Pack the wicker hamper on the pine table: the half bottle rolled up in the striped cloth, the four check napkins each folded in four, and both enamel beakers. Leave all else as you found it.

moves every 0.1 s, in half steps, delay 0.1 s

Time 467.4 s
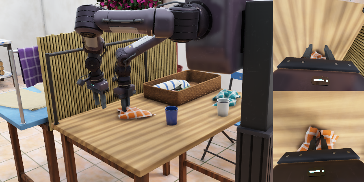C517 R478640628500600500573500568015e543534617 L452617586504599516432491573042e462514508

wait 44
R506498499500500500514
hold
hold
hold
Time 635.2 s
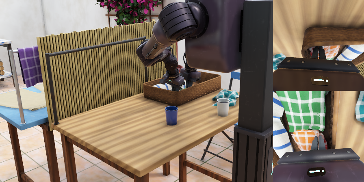C517 R566633673491599512567515428003e631521649 L547632656516593534433485573003e509553562

R503500495497500497500 L502500491497500497500e509486510
Le509486512
L501500496500500500497
R501498498500500500507 L501498498500500500504e507482511
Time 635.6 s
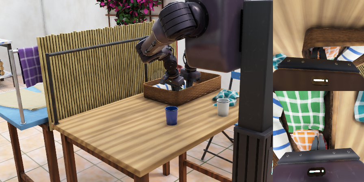C517 R566633673492599511567513427003e630521649 L547632655517593532433487573006e509550564

R501498496500500498500
R501498496500500498510 L499496496500500498511
R499498496500500498500 L500496494498500499500
R501496496498500499504 L500494494498500499505
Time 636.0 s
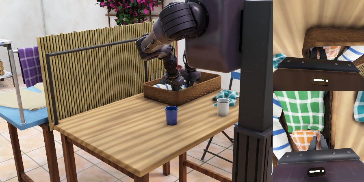C517 R566633673493599511568512427014e630521649 L547632655518593532433487573014e509548565

R503492495498500499500 L502492493
R503490497 L500492492498500499500
R501482496498500499500 L498484490497500497500
R503474495497500497500 L498474490497500497500
